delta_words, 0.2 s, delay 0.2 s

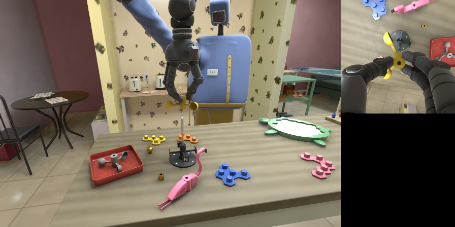R 38 149 588, 1 100 0, -95 1 -31, 13, tips 0 -19 176, 15 16 178, -15 16 178. Camera 403, -1 34 94, 100 4 0

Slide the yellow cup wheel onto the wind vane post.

R left 4 down 18 near 5 tipaway 0 close 12t500507497i500493498m500495499
